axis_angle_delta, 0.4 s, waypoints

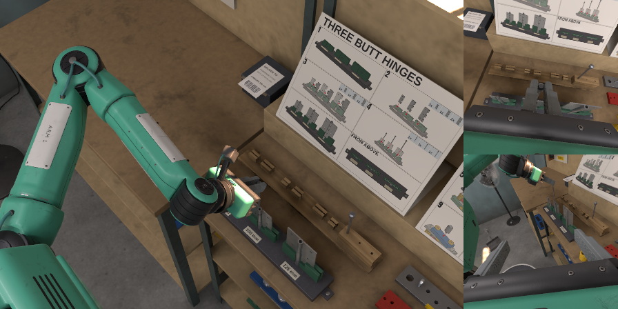R 374 -251 316, 22 90 -38, 96 -26 -5, 110. L 548 137 239, 77 4 -63, 5 -100 0, 11. Base. Camera 174 -311 1227, 32 46 -83, 77 -64 -5

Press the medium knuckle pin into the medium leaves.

right position: 0.0 0.0 0.0
left position: 0.1 0.0 -5.5; gripper: 0.0
base: 0.0 0.0 0.0
